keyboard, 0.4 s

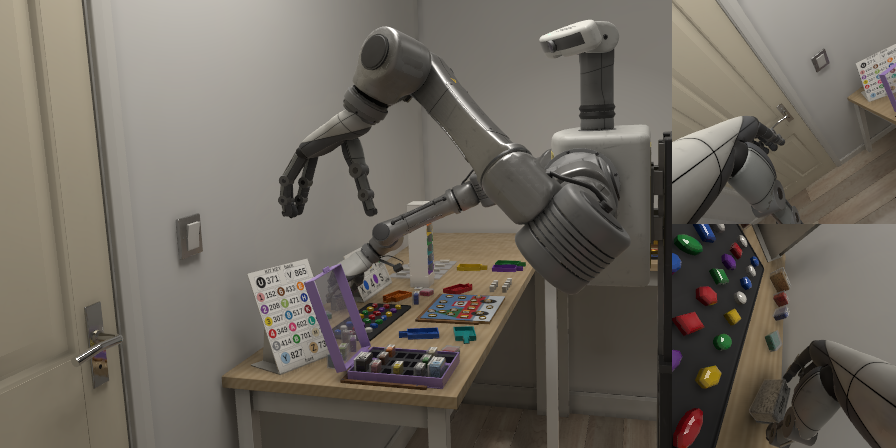R -21 570 2208, -35 82 45, -81 -3 -59, 41, tips 12 10 134, 16 88 135, 7 47 80, -11 43 71. L -13 154 1127, 0 100 0, 93 0 -38, 104, tips 9 10 133, 25 -112 135, 7 -113 135, -11 -113 131. Base. Camera 609, -1 16 99, 100 6 0

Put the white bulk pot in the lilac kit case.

R> x9 thumb 0 4 0 index 1 -8 0 middle 0 0 -1 ring 0 0 -2
